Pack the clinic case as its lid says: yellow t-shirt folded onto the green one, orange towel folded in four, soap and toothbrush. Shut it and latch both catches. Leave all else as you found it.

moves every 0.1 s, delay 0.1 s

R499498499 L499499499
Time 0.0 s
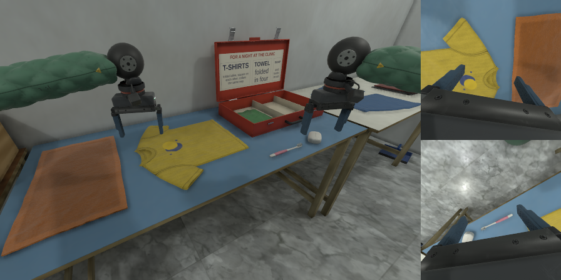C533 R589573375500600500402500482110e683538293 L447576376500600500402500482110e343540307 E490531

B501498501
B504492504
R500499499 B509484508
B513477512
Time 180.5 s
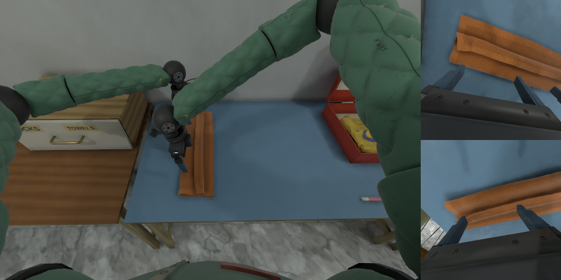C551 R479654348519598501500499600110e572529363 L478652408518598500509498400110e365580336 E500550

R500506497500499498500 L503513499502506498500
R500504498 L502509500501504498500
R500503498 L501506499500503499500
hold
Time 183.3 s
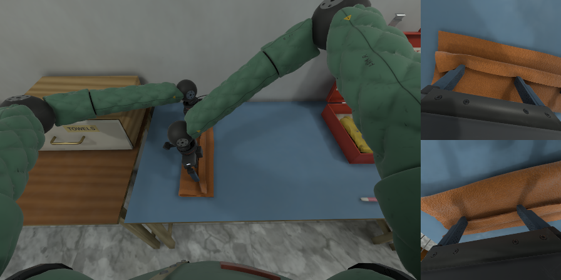C551 R490669348521598500499500600110e577538363 L490669408521598500501500400110e375590340 E500550

R512500499e507500499 L511499500
R512500499 L512499500
R512499499 L512499499
R512499499 L512499499
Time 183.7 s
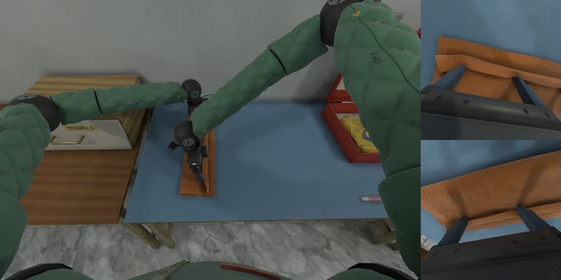C551 R495668348521598500499500600110e581535363 L495669408521598500501500400110e378590342 E500550

R512500499 L512499499
R512499499 L512499499
R512499499e514507499 L512499499
R512499499e517514498 L512499499
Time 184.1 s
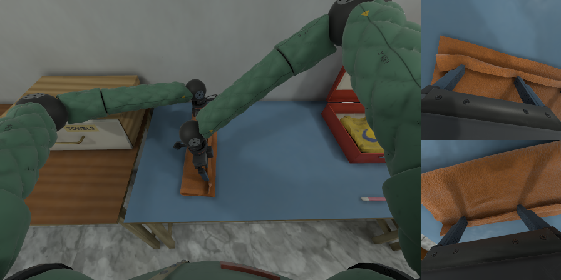C551 R500669348521598500499500600110e586536362 L500669408521598500501500400110e382591344 E500550

R512500499e519515498 L512499499
R512500499e519514498 L511499499
R511498499e514508498 L511498500
R511499499e511505498 L512499498
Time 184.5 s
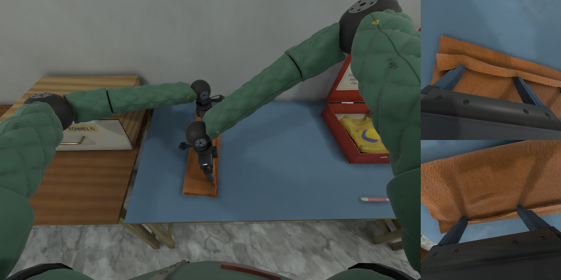C551 R505670348520598500499500600110e593540361 L504670408521598500501500400110e385592346 E500550

R510498499e511504497 L511497498
R510495499e510501497 L510495499e512503506
R510493499 L510494499
R509491500 L509490500
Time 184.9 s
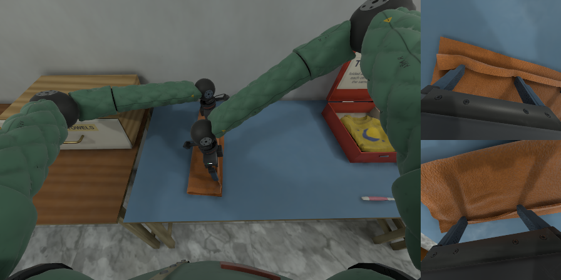C551 R509667348520598500499500600110e598538359 L509667408521598500501500400110e388590347 E500550

R507494498 L507494498
R505495499 L505494499
R502497499
hold
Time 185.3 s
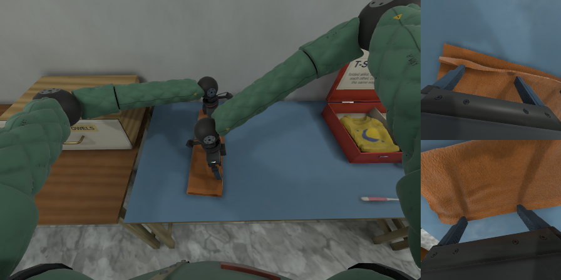C551 R511665348521598500499500600110e600536359 L510665408520598500501500400110e390590348 E500550

hold
hold
hold
L500499499
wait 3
R500497499 L500497499500499500500
R500496499 L499495499
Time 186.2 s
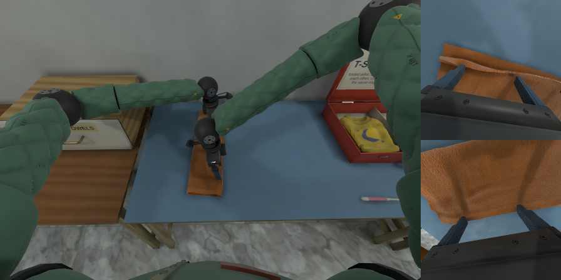C551 R511665348521598500499500600110e600536359 L510665408521598500501500400110e389590348 E500550

R499494499 L499492500499498501500
R499492499 L499491500499497501500
R500490499500500501500 L499489500499496501500
R500489499 L498487501499495502500
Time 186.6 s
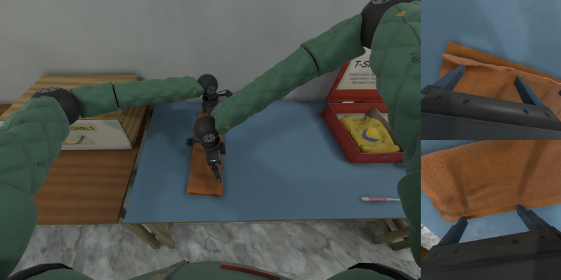C551 R511662348520598500499501600110e601535358 L510662408519598499506498400110e389588349 E500550

R499488500501501502500 L499484501499494502500
R498487500 L498484501498492502500
R499487499500500502500 L497486502498491502500
R499486499 L497488503499491501500
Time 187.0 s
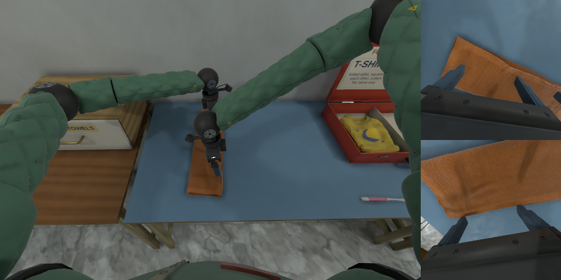C551 R510657348517598500500500600110e604532357 L508656410517599499517496402110e389585350 E500550

R498487499500500502500 L498491503499490501500
R498489499500500502497e504496498 L497495503499489502494
R498490499500500502500 L497498504500487502500
R498491499500500502492 L498498505500486501485
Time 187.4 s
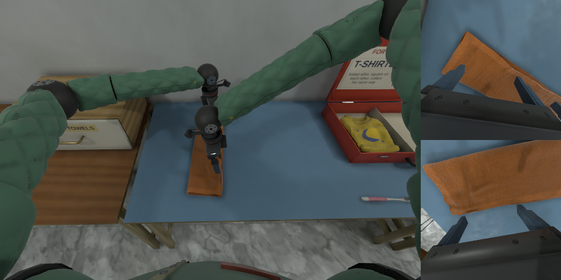C551 R509653348515599500500500600110e605529356 L507654411515599500531496405107e389584350 E500550

R498491498500500502500 L498498506500485501500
R497491499500500503486 L497499506500484502488
R497490499500500503500 L497499507500483502500
R497491499500500503486 L497499508500482502486
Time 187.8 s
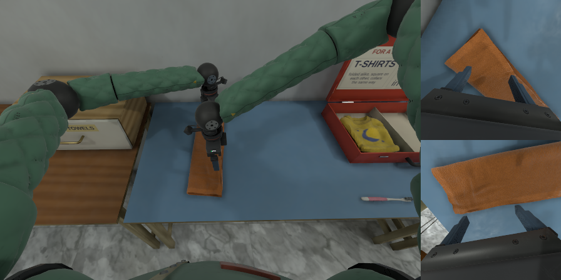C551 R508649348511599500500500600096e608527355 L506654415512599504556496417083e390584350 E500550

R497491499500500503500 L496499508500482502500
R497492499500500503493 L497499508500482501486
R497492499 L497499508500481501500
R497492499500500502492 L497499508499482501487
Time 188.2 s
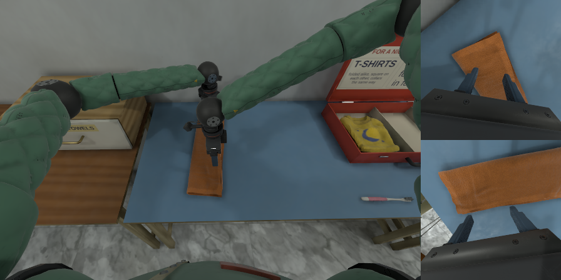C551 R506646348507600500500500600081e610526354 L504654419508599506577497436055e392584351 E500550

R497492499500500503500 L497499509499482501500
R498494499500500503494 L498499508500483502488e512500504
R498495498500500502500 L498499507500484502500
R498495498500500502495 L498499508500484501491
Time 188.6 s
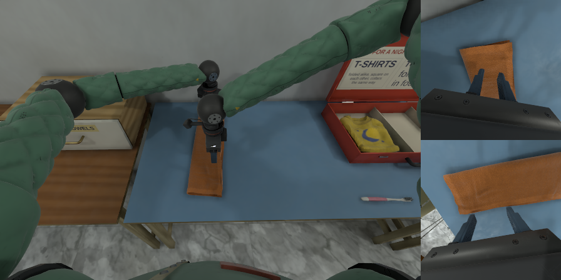C551 R505644348503600500500500600067e613526353 L503655423505600507591499458030e394584352 E500550

R498495499 L498500506500486501500
R498495499501500501500 L498499505500488501495
R498496499501500501500 L498499505500489500500
R498497498500500501500 L499500504500490500500
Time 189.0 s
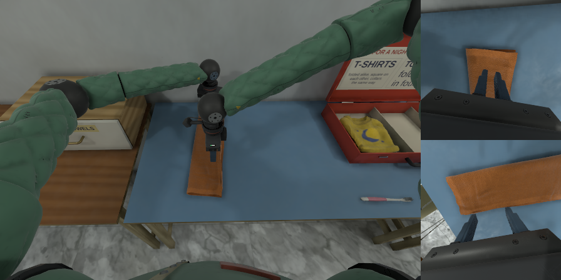C551 R504642348501600501500499600062e614526352 L502656426503600507597499477016e396585352 E500550

R499498499 L500500503500492501500
R500499499500500500497 L500501502500494501500
L500503502500495500500
L500506501500496500500
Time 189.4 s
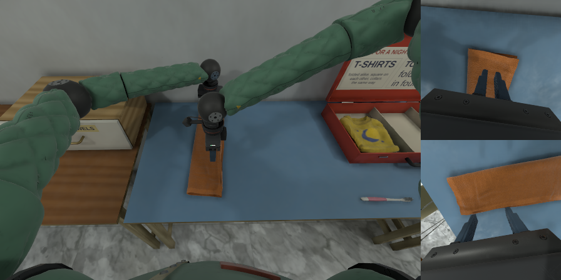C551 R504642348501600500500500600062e614526352 L502657427501600507599500486016e397585353 E500550

L500509501501496500500
L500511501501496500500
L500512500500496500500
L500512500500497501500
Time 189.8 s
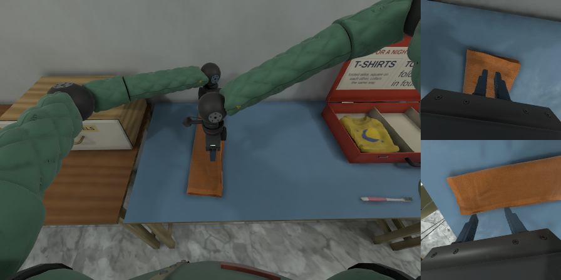C551 R504642348501600500500500600059e614526352 L502662428501600507600500493016e399588352 E500550

L500511500501498501500
L500509500501499500500
L500507499
L500506499
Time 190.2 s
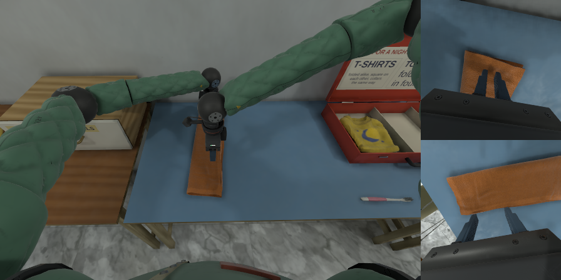C551 R504642348501600500500500600059e614526352 L502667428500600508600501495016e400591352 E500550

L500504499501499500500
L500502499
hold
hold
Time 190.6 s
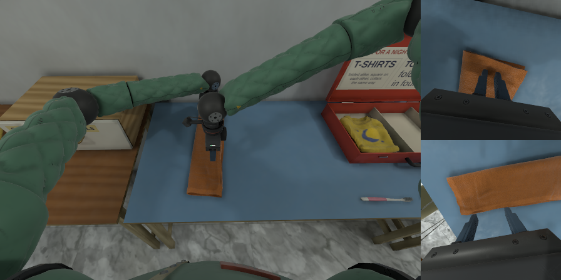C551 R504642348501600500500500600059e614526352 L502669428500600509600501496016e400592352 E500550

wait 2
L500499499
L500500499
L500501499
hold
L500500499
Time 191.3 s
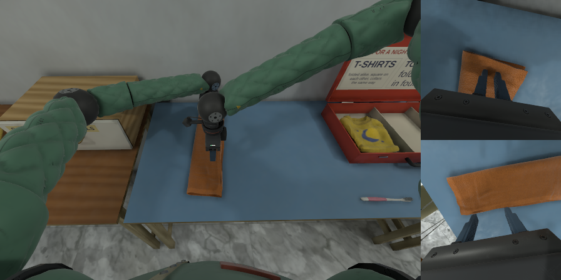C551 R504642348501600500500500600059e614526352 L502669428500600509600501496016e400592352 E500550

L501500499500500500507
L502500499
L503500500500500500507
L504500500
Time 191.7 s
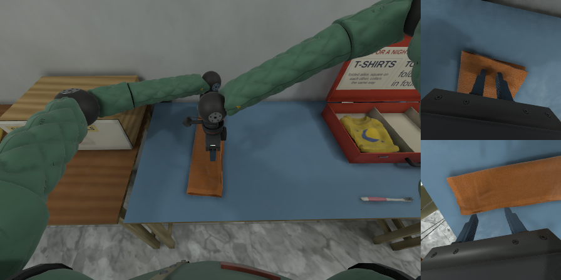C551 R504642348501600500500500600059e614526352 L503670429500600508600501496029e401592352 E500550

L504500499500500500507
L504500499
L504500499500500500508
L504500499
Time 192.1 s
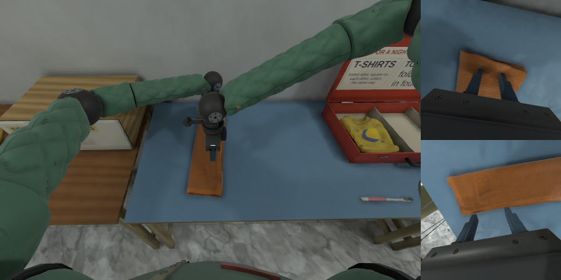C551 R504642348501600500500500600059e614526352 L505670429500600508600501496036e402592352 E500550

L504499499500500500507
L504500498
L504500498500500500508
L505500499
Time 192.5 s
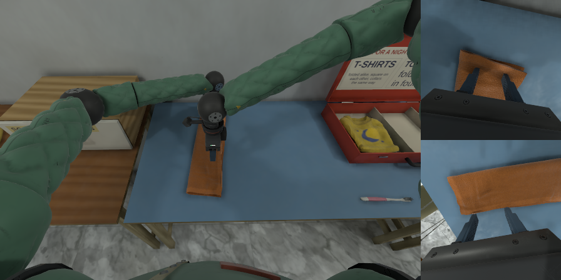C551 R504642348501600500500500600059e614526352 L506670429500600508600501496057e404593353 E500550

L505499499501500500507
L504500499
L503500499500500500508
L504500499
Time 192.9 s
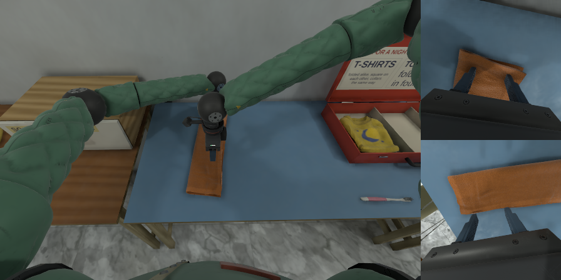C551 R504642348501600500500500600059e614526352 L508670429499600509600501496064e405593353 E500550

L503500499
hold
hold
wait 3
R499498500 L500498498
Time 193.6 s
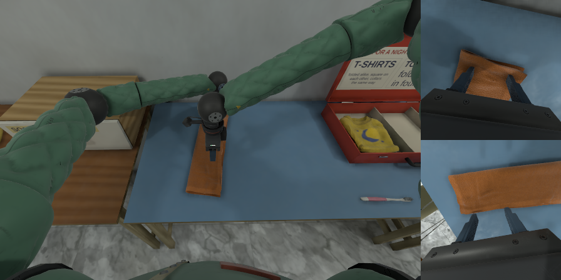C551 R504642348501600500500500600059e614526352 L509670429499600508600501496071e406593354 E500550

R499497501 L500495498
R499497502 L500491498500499499500
R499496503500501501500 L499487497501499499500
R499495505 L498484496501499500500
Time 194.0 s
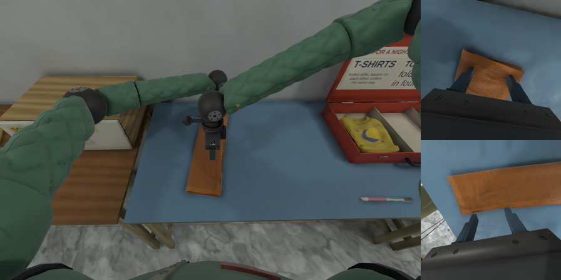C551 R504641349500600500500500600059e614526352 L509667428500600509600500497072e405591353 E500550

R499494506e499499500 L498481496501498500500
R498494508 L498477496
R498494509500501500500 L497475494500498499500
R498494509 L496473494
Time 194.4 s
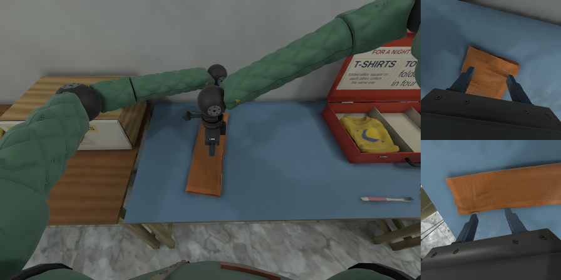C551 R503639353500600500501500600059e614524352 L509659427500600510600500499072e403589354 E500550

R498495509 L495473493501499500500
R498496509 L494472493
R498496508500501500500 L493472493
R498496508 L490473492
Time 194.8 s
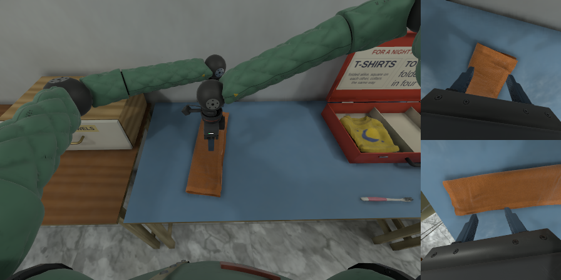C551 R503638357500600500502500600059e614524352 L506646424500599511600500500072e397582353 E500550

R498496508 L486473491501500500500
R498496508 L484472491
R498496508 L482471492
R498496508500501500500 L480472491
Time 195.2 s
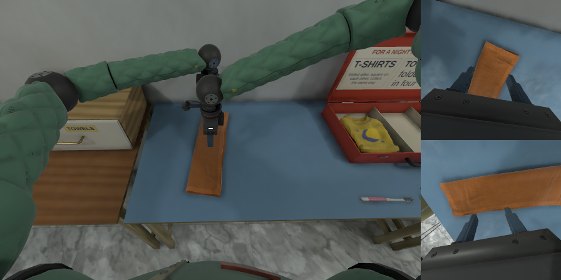C551 R502636361500600500502500600059e614524352 L499635421501599512600499500072e389577351 E500550

R498496508 L477473490
R498497508 L475473490501500500500
R498497507 L473472490
R498497507501501500500e496501502 L470472489
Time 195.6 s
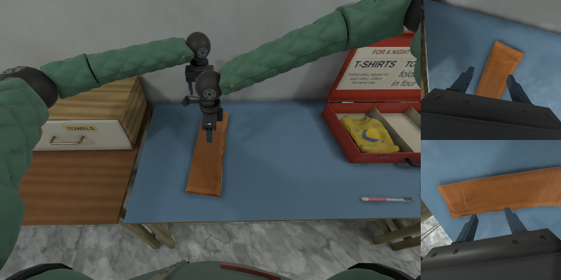C551 R501635365500600500503500600059e614524352 L489623417501599513600499500072e378572347 E500550

R498497507 L468472488
R498497507 L466472488
R498497507 L465472488e474487485
R499498506 L465474488
